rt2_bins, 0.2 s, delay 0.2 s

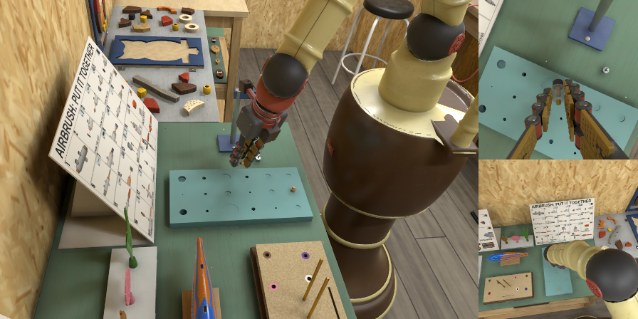R 511 192 90, 18 -22 -96, -87 -48 -5, 18. Base. Camera 635 855 713, -13 -72 -68, -99 9 10

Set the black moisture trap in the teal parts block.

0 115 134 121 102 111 153 235 128 128 128
